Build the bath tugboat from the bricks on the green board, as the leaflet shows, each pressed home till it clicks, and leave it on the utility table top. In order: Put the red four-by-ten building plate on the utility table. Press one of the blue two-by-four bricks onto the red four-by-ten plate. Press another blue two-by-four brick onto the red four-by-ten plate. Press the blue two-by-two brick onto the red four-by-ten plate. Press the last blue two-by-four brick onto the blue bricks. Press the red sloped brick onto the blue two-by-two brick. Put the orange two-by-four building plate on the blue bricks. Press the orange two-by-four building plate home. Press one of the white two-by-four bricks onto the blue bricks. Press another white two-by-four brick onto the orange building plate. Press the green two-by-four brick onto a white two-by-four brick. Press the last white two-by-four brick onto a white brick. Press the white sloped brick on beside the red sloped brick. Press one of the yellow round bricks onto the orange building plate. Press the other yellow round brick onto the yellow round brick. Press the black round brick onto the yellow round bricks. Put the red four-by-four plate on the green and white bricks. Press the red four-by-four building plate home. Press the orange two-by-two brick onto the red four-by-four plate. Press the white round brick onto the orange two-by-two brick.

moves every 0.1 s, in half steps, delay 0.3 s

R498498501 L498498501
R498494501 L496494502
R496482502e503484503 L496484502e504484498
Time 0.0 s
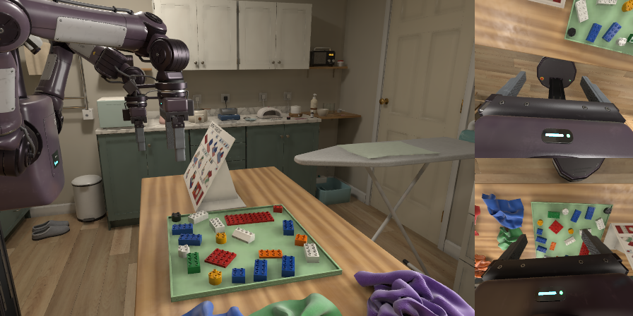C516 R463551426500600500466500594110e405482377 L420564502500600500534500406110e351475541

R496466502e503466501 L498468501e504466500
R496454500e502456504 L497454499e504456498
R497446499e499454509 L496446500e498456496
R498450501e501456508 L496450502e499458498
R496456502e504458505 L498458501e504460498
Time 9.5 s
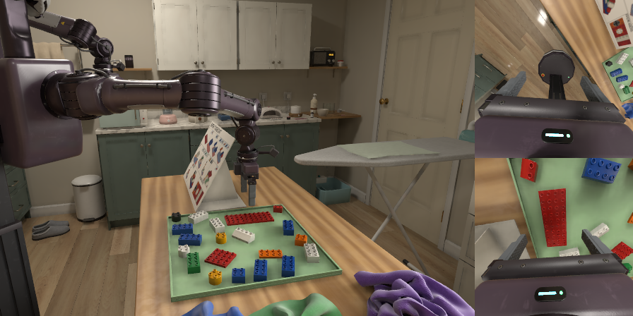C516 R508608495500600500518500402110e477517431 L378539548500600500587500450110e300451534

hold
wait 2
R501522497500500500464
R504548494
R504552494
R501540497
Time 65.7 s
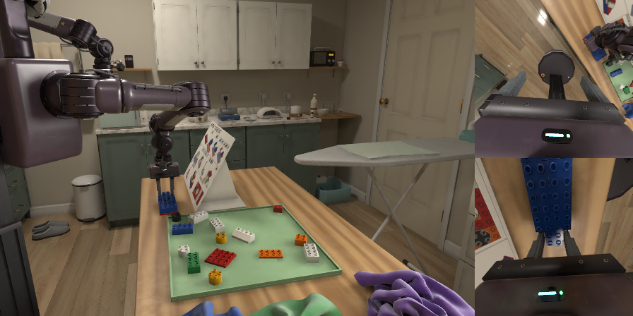C516 R428626543500600500404500473041e467525489 L378539549500600500587500450110e300451534

R500458496500500500534
R511460469500502500500e517474478
R523470440499504498500
R530482418500504500500
R535492409500506500500
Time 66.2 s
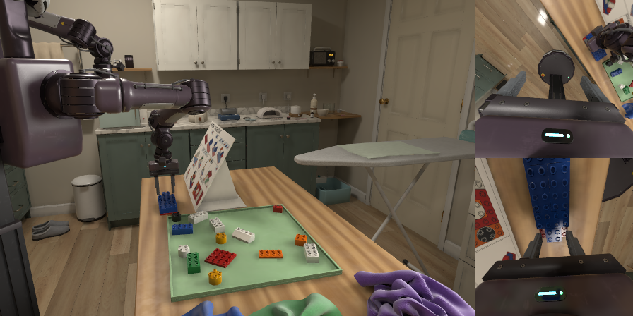C516 R428620542500600500404500473062e469521486 L378539549500600500587500450110e300451534

R536500406500506500500
R535500407500504500500
R535498407500504500500
R535498407498506501500e509494398
R535500407497506499500
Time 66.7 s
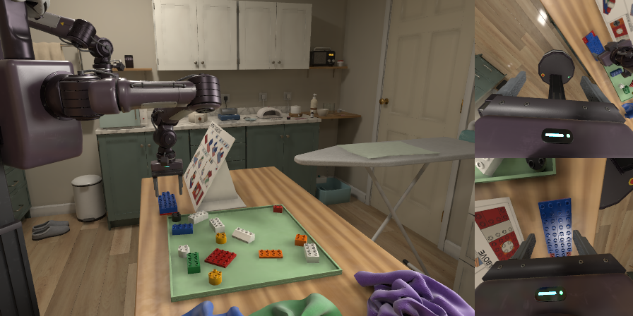C516 R437617519500600501403500478075e478520461 L378539548500600500587500450110e300451534

R535500407499506498500
R534500405500506500500
R533498408500506500500
R531500415
R527504426499504498500
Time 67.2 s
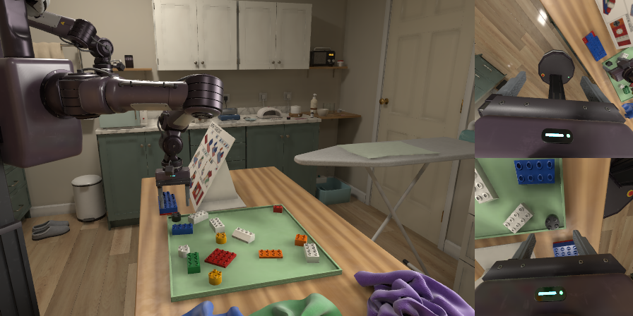C516 R448617494500600500401500483075e477520429 L378539549500600500587500450110e300451535

R520510444
R511516465498502501500
R506512484
R500502496500502500500
hold
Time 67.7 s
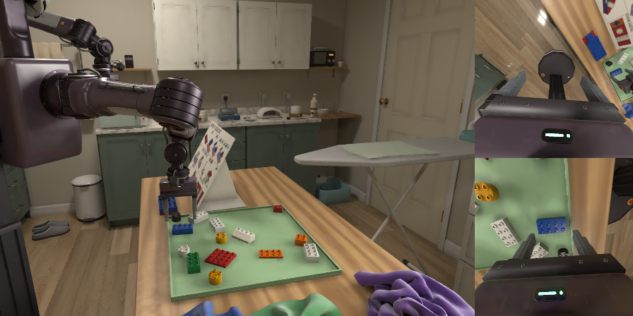C516 R455618474500600500401500486075e467521407 L378539548500600500587500450110e300451535

R497498499
R497500499
R498512501
R498524501
R498524501
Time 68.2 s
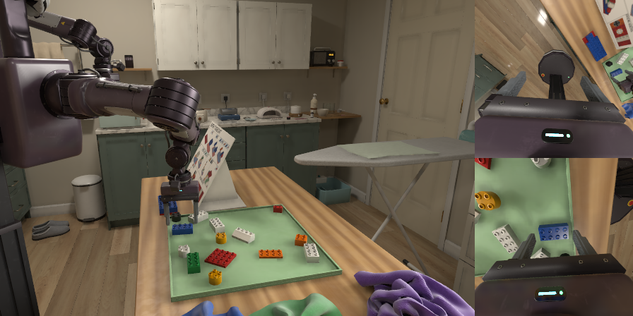C516 R456619473500600500401500487075e467521406 L378539549500600500587500450110e300451535

R497518499
hold
R497500499
hold
R497498499500500500480
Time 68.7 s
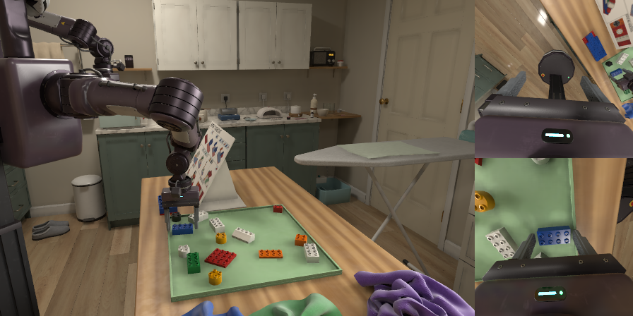C516 R456625473500600500401500487075e468521409 L378539549500600500587500450110e300451535

hold
hold
hold
hold
hold
R498482501
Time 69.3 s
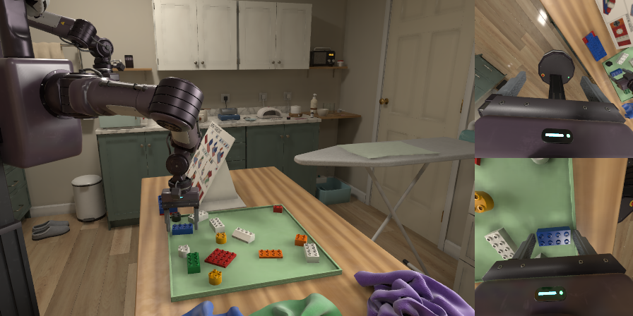C516 R456625473500600500401500487065e468521409 L378539549500600500587500450110e300451535

R498454501
R492446517
R477458544499498498500
R468474572499494498500
R461488588500492500500
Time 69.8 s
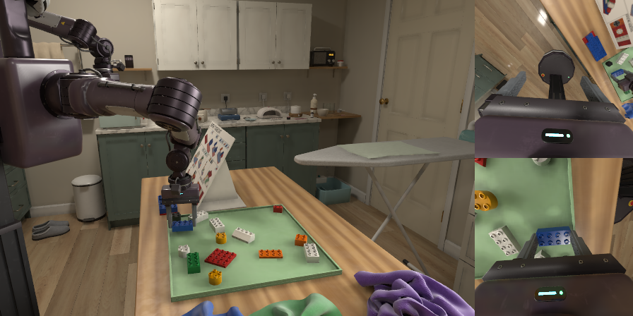C516 R456619474500600500401500487063e467521407 L378539549500600500587500450110e300451535

R460496595500494500500e543490632
R457498594500494500500e529486635
R459496593500494500500e516490630
R457498592501494502500e503498620
R457498592503494501500e492496614
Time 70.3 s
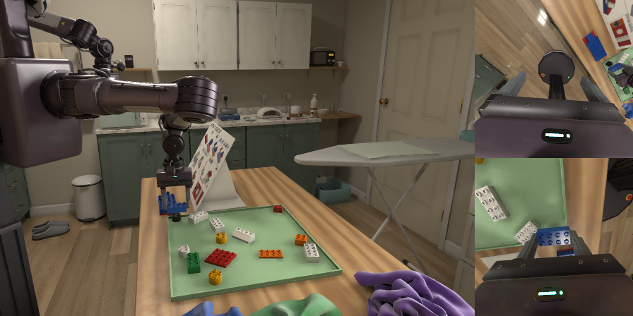C516 R447614495501600500402501482063e479519439 L378539549500600500587500450110e300451535

R459498593502494499500
R461498593500494500500
R462500585500494500500
R470504567502494499500
R477514544
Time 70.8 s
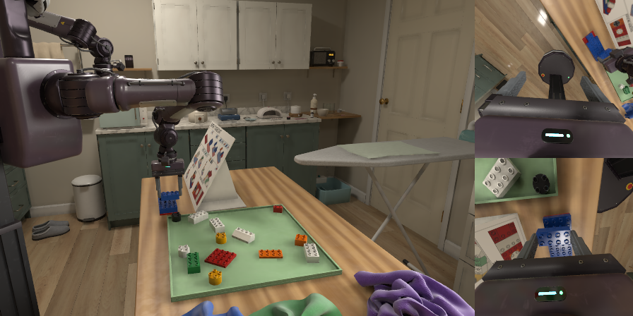C516 R436614521500600500403500477063e476518470 L378539549500600500587500450110e300451534

R487516525
R495514509
R500508500
hold
R499500498
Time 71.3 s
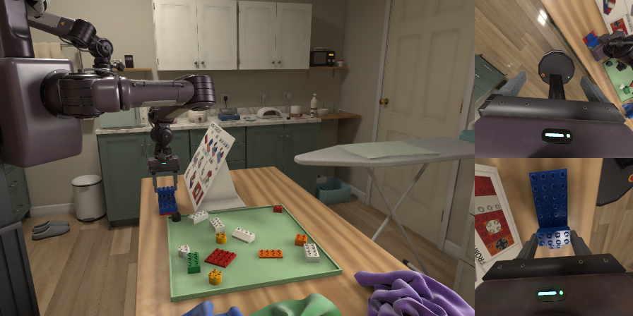C516 R430617536500600500404500474063e471521482 L378539549500600500587500450110e300451534

hold
hold
hold
R498500496
R498504496
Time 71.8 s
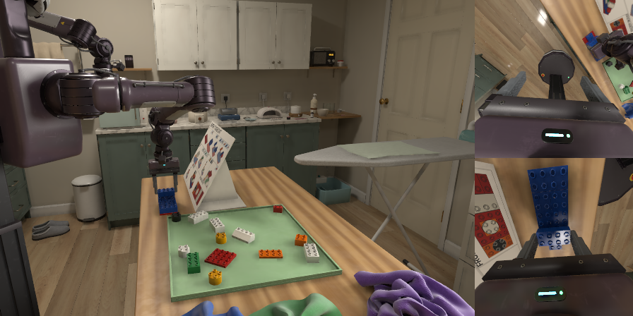C516 R430618535500600500404500474063e471521481 L378539549500600500587500450110e300451535

R499506498
R499508498
R499514498
R499520498
R499524498
hold
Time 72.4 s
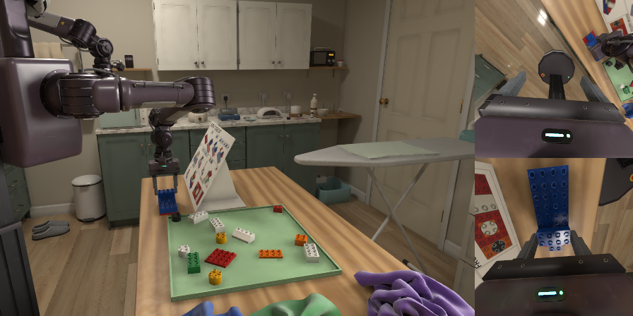C516 R430619535500600500404500474063e471522481 L378539549500600500587500450110e300450535

hold
R499510498500500500510
R499500498
hold
hold
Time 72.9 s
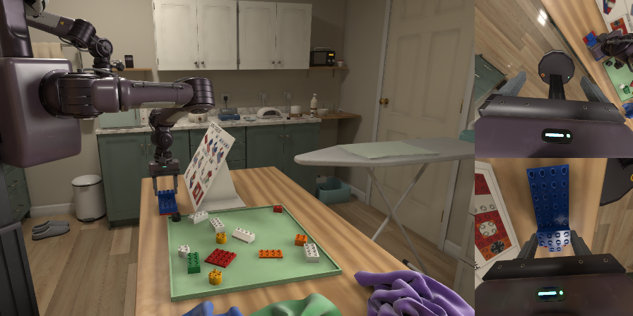C516 R430620535500600500404500474063e471522482 L378539549500600500587500450110e301451535

R497498497
R497492497e498488505
R497478499e499486503
R502464495500500500469e506482493
R515462468500504500500
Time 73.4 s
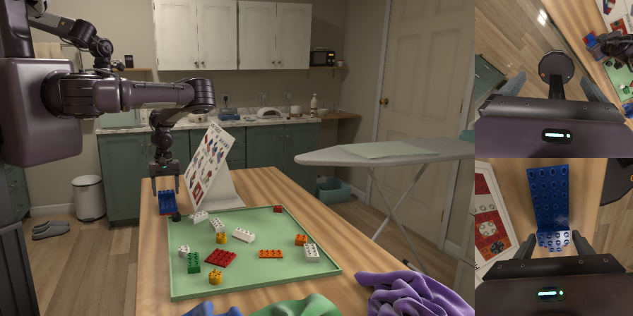C516 R430620535500600500404500474073e471521482 L378539549500600500587500450110e300451534

R530470442500508500500
R542482424500510500500
R552494417500510500500
R561500418500510500500
R568500425500512500500
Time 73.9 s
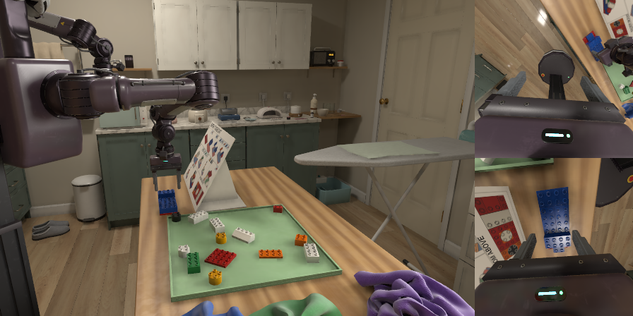C516 R436612524500600500402500479057e476517468 L378539549500600500587500450110e300451534

R574500434498512501500e504496401
R579500440498512501500e496496415
R586500453499512498500
R592502461499510498500
R597502472499510498500
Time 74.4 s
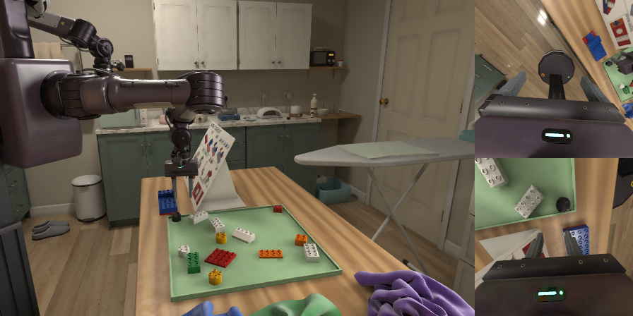C516 R456612505499600500401499489042e479518440 L378539549500600500587500450110e300451534

R598504480499512498500
R598504491500512500500
R600504499500512500500
R598504506499512498500
R596502511499510498500e507494543
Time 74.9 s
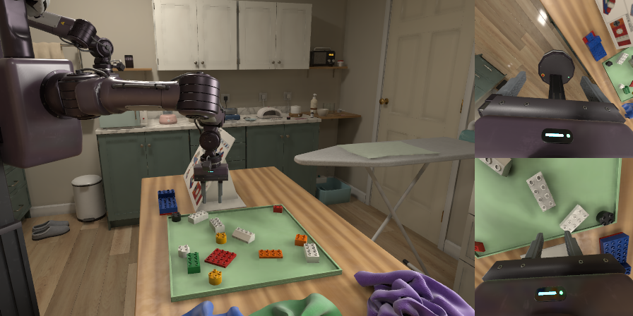C516 R483613498500600500400500500042e477519429 L378539549500600500587500450110e300451535

R597502518501510497500e507494553
R599502523501512497500e508498566
R596504527500512500500e507502584
R593504530500512500500
R584504530499510498500
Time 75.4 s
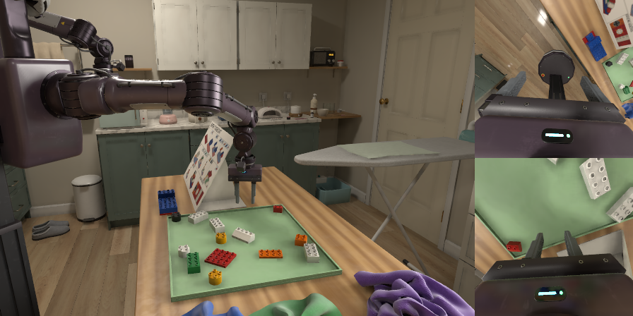C516 R511615502500600500401500511042e479518441 L378539549500600500587500450110e300451534

R573506528499510498500
R554512520501508497500
R534518514501506497500
R515512505
hold
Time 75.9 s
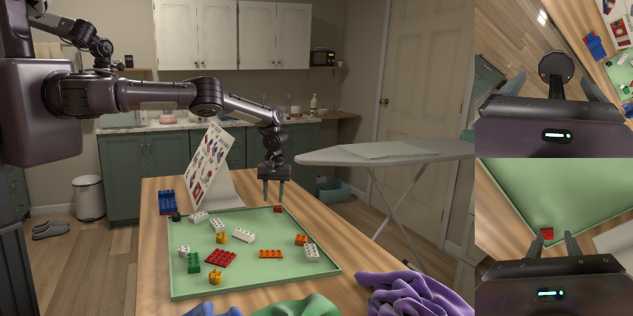C516 R533618510499600500402499520042e476523467 L378539549500600500587500450110e300451534

hold
hold
hold
hold
R493498499
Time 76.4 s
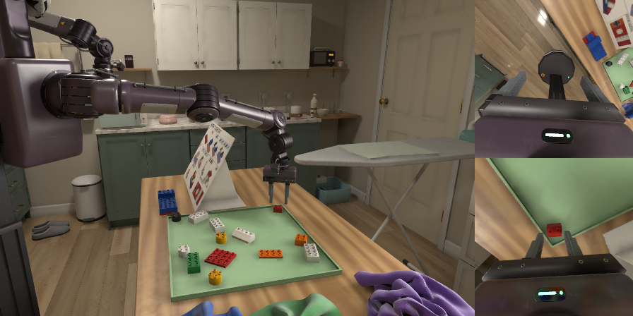C516 R536619510500600500402500521042e474526473 L378539548500600500587500450110e300451534

R490496498
R490496498
hold
hold
hold
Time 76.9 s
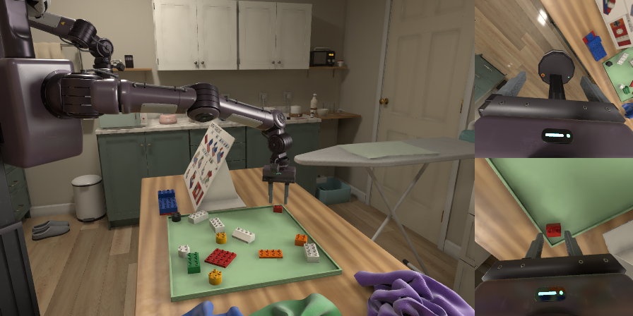C516 R535619511500600500402500521042e475526472 L378539549500600500587500450110e300451534

R495512498
R497524497
R497524497e491518519
R496514500e493512514
R495506498e494510511
Re496508510
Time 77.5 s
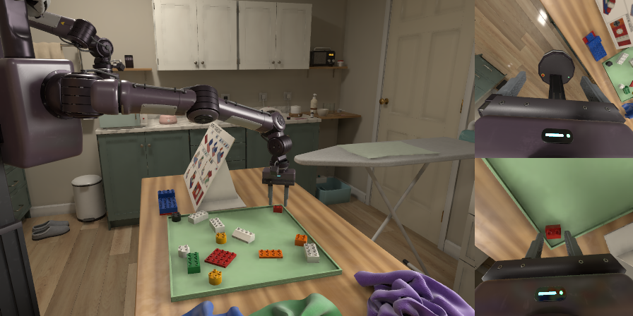C516 R535623511500600500402500521042e473528474 L378539549500600500587500450110e300451534

hold
R495496498500502500480
hold
hold
hold
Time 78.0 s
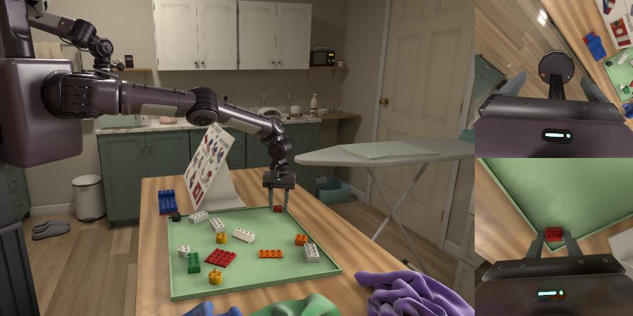C516 R535625511500600500402500521042e473529475 L378539549500600500587500450110e300451534

hold
hold
R492492497
R492468497
R491446495
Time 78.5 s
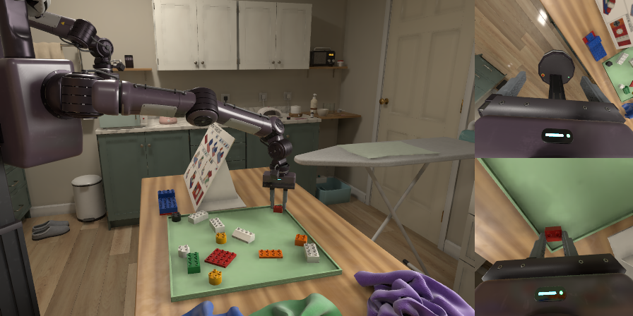C516 R536625511500600500402500522031e473529475 L378539549500600500587500450110e300451534

R468448485500496500500
R445462478500492500500
R427472472500492500500
R410484471500490500500
R399490471500488500500
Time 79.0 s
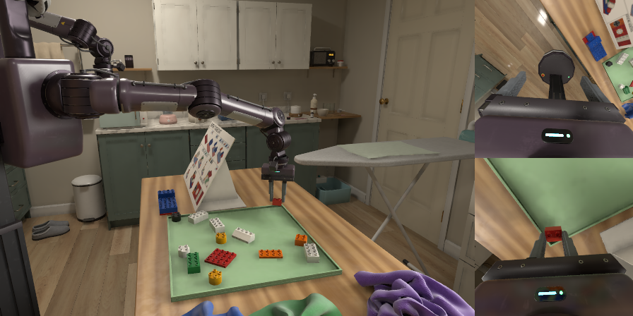C516 R531616509500600500402500520031e478520460 L378539549500600500587500450110e300451534

R392490472501488502500
R390490477501488502500
R389492480499488503500
R389492484499490503500
R388492491498490501500
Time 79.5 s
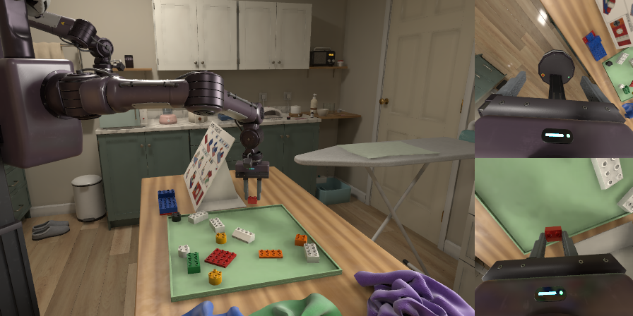C516 R506612501501600501401501510031e478518435 L378539549500600500587500450110e300451535

R389492499498488501500
R388494508501488502500
R390494518501488502500
R392492528500488500500e509492553 Le503500501
R397494539498488501500e512488575
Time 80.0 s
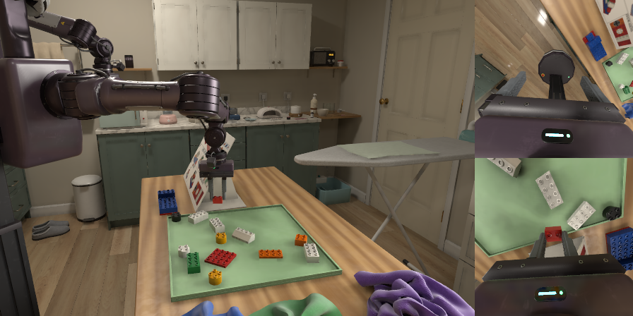C516 R476610499501600500400501500031e477519430 L378539549500600500587500450110e300451535

R404496551500488500500e508492592
R411500562501490502500e501496604
R417500572501490502500e491490617
R425498579500488500500e481482623
R434498586500488500500e470476619
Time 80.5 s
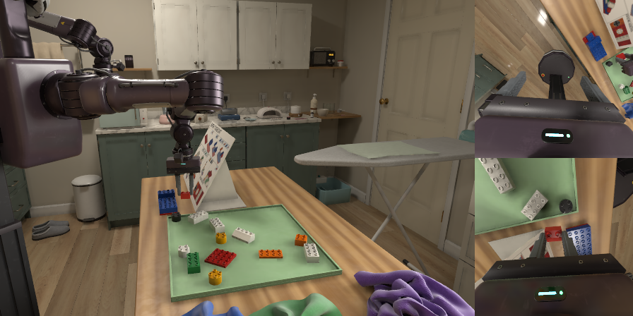C516 R449609510501600500401501489031e479517451 L378539549500600500587500450110e300451534

R447498590500488500500e462484610
R457498588500490500500e461496593
R465504576503492501500e463504572
R476516551503494501500
R489522531502494499500
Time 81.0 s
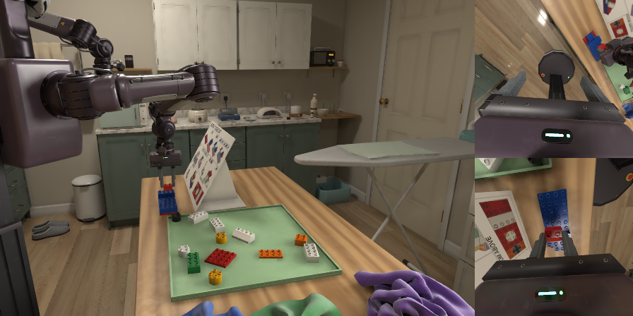C516 R431609533500600499402500478031e471513482 L378539549500600500587500450110e300450535

R496530510
R498532501
R499524498
R499514498
hold
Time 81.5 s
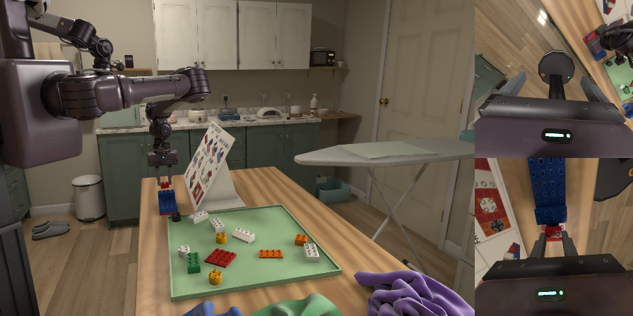C516 R427615544500600500404500473031e466516490 L378539549500600500587500450110e300451534

hold
hold
R499498498
hold
R504498498
hold
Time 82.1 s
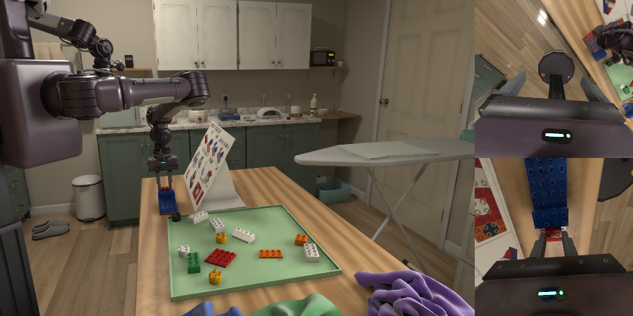C516 R427618544500600500404500473031e466518490 L378539549500600500587500450110e300451534

hold
R499500498
hold
R500500496
R500502496
R498506496
R499510498
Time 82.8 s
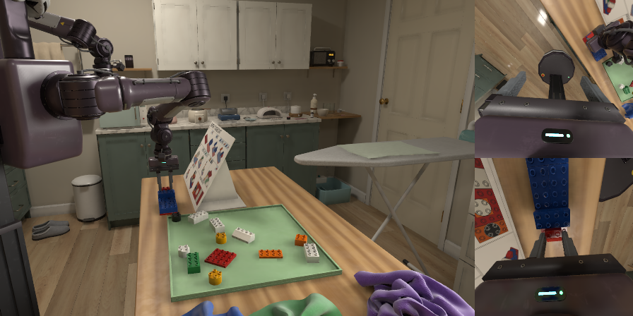C516 R428618544500600500404500474031e466518489 L378539549500600500587500450110e300451534

R499510498
R499514498
R499518498
hold
hold
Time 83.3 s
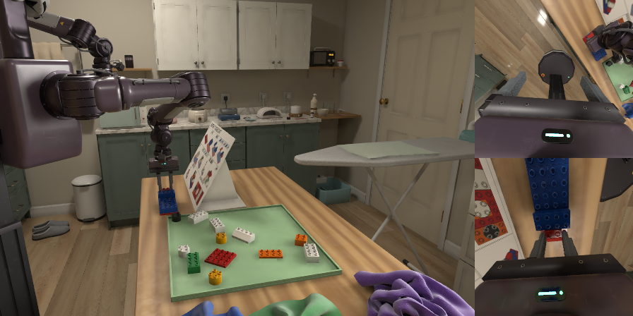C516 R428620543501600500404501474031e466519489 L378539548500600500587500450110e300451534

R499506498500500500510
R499500498
hold
hold
hold
hold
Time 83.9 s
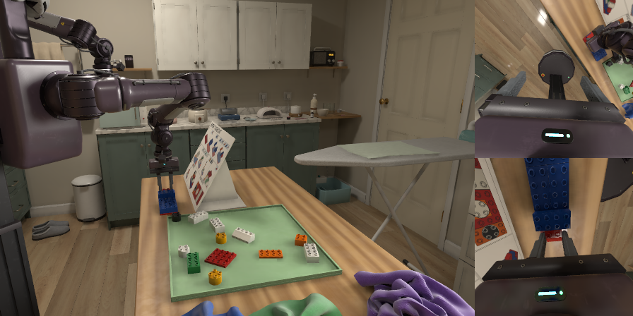C516 R428620544500600500404500474031e466519489 L378539549500600500587500450110e300451534

hold
R499494498
R499478498
R500462496500498500534
R509462479500484500500e513470479
R521470458500470500500
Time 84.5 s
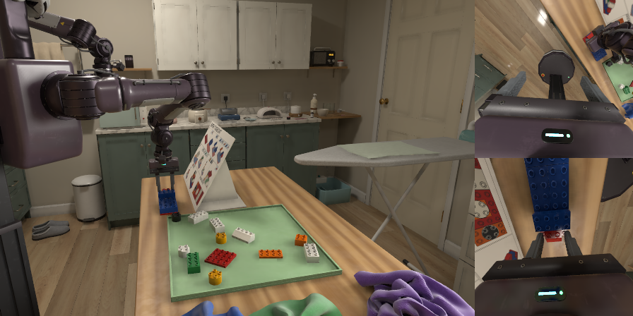C516 R428619543500600500404500474041e467518489 L378539549500600500587500450110e300451534

R530482448500464500500
R532494443500462500500
R535498444500462500500
R535500444500462500500
R533500445500462500500
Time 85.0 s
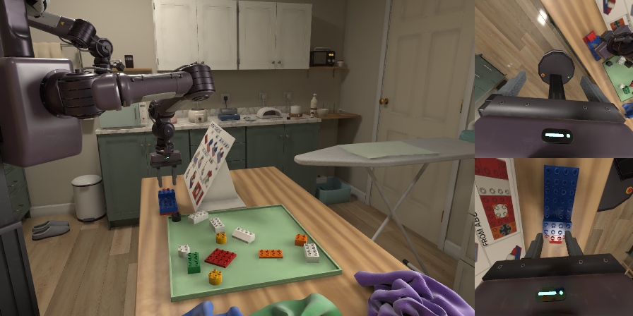C516 R433612534500600500412500453057e473512478 L378539549500600500587500450110e300450535

R533498445499462498500
R535498444499462498500
R535500444500462500500e508494438
R536500446500464500500
R538498447500464500500
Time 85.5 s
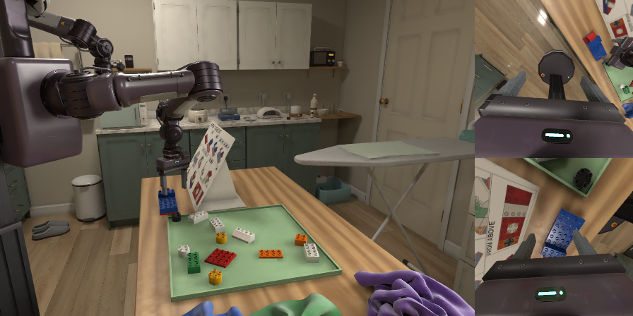C516 R443612519500600501435501424075e478511460 L378539549500600500587500450110e300450535

R538498447497462499500
R538500447499462498500
R536500448500462500500
R536500448500462500500
R539500449499462498500
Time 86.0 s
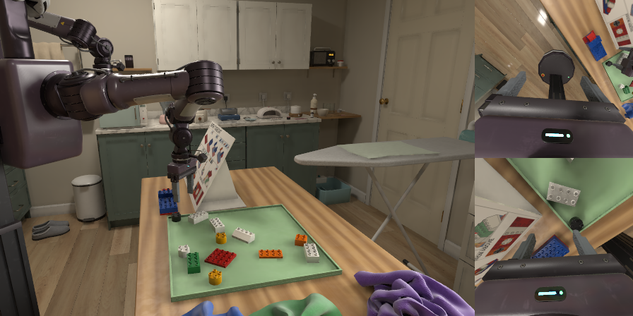C516 R454612505500600500466500406075e478513440 L378539548500600500587500450110e300451534

R541502448499462498500
R542502450500462500500
R540502451500462500500
R543502452499462498500
R543502452499462498500
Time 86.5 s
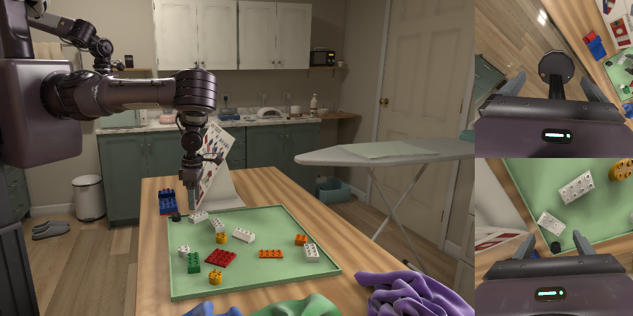C516 R466613490500600500501500400075e474518420 L378539549500600500587500450110e300451534

R543502452499462498500e480510458
R543500452500462500500e481502465
R543502452500462500500e480500469
R545502453499462498500
R546500455499462498500
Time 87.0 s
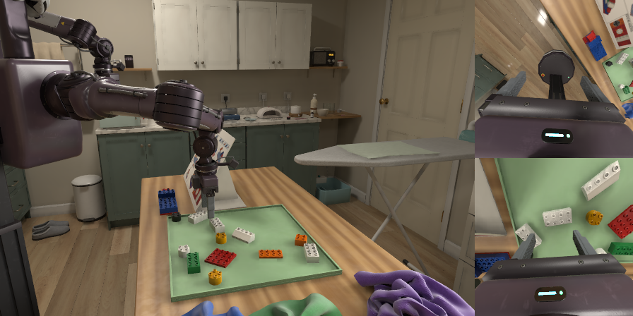C516 R478614477500600500537500407075e467522407 L378539549500600500587500450110e300451535

R546500455500462500500
R544502455500462500500
R546502455500462500500
R547502456499462498500
R547502456499462498500
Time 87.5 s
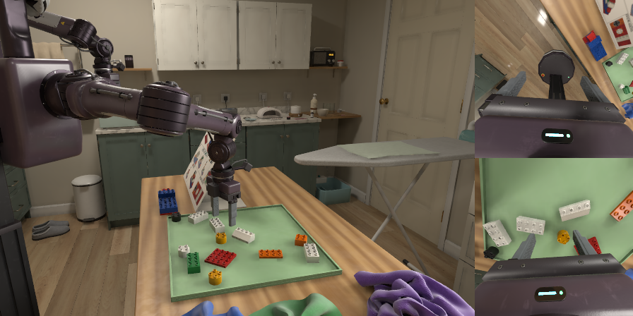C516 R491614464500600500568500426075e462523400 L378539549500600500587500450110e300451535

R547500458502462499500
R547500458500462500500
R547500458499462498500
R550502459499462498500
R550502459500462500500
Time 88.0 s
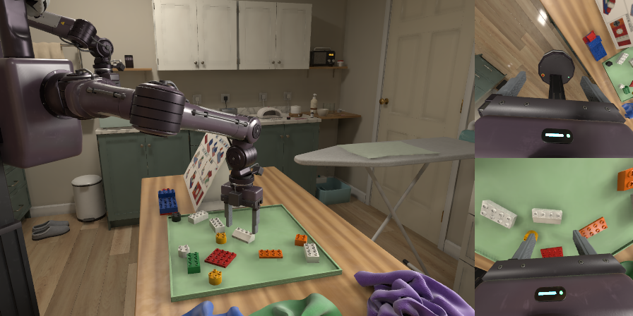C516 R505615452500600500589501455075e461522399 L378539549500600500587500450110e300451535

R547504463500464500500
R539512468499468498500
R527518478499472498500
R512512486500484500500
hold
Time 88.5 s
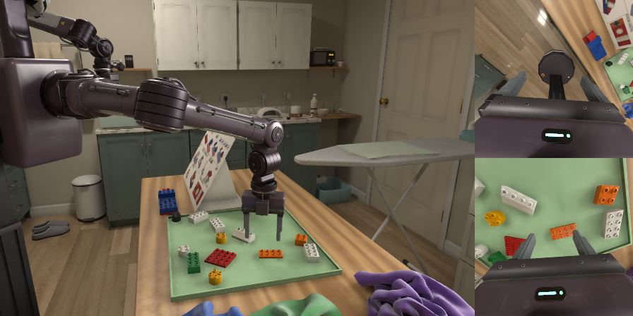C516 R519617442500600500599500489075e464520402 L378539549500600500587500450110e300451535

R497498497
hold
hold
hold
R496498502
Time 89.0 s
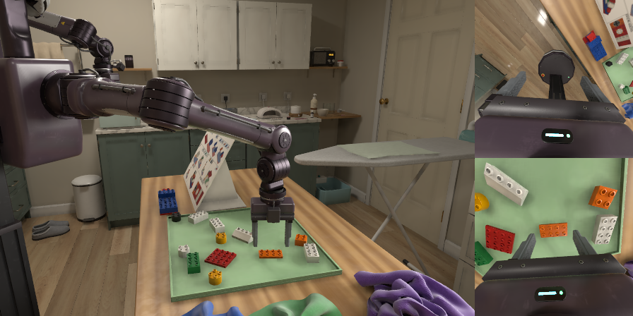C516 R522619439500600500600500499075e464520403 L378539549500600500587500450110e300451535

hold
hold
hold
R496516500
R496534500
R497534499
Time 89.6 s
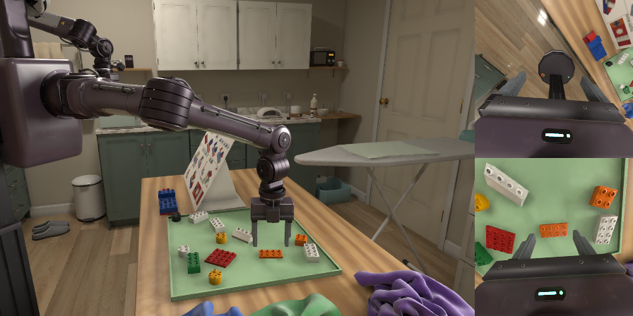C516 R521619439500600500600500499075e464520403 L378539549500600500587500450110e300451535

R499522498
R497508499
hold
hold
R497498499501500497480
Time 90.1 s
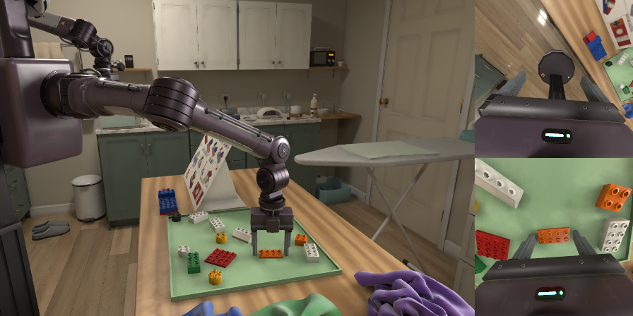C516 R521627439499600500600501499075e466520405 L378539549500600500587500450110e300451535

hold
R497498499500500500500
hold
hold
hold
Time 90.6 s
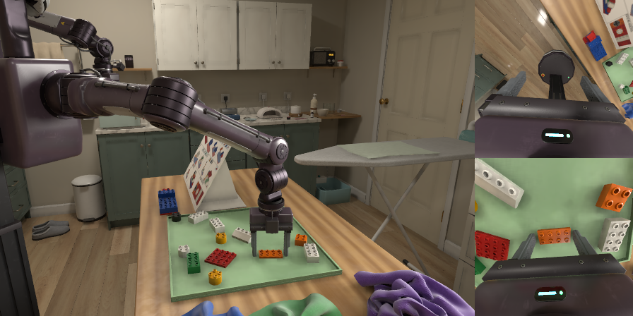C516 R521627439500600500600500499063e466520405 L378539549500600500587500450110e300451535

R497492499
R497468499
R494446502
R472446521500498500500e486504482
R448460542500494500500e489508483
R433478557500492500500
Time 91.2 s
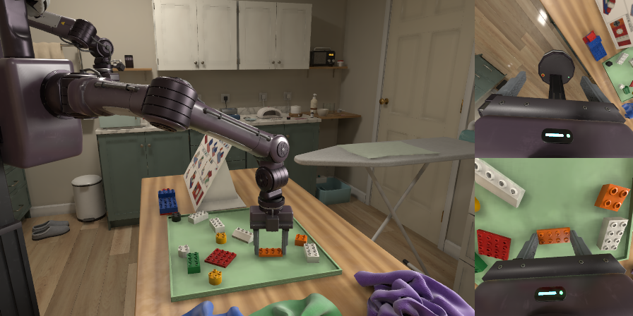C516 R521622439500600500600500499063e464520402 L378539549500600500587500450110e300451535

R422488563498494501500
R419492565498494501500
R420494567501492502500
R421494566503492501500
R421492566500494500500
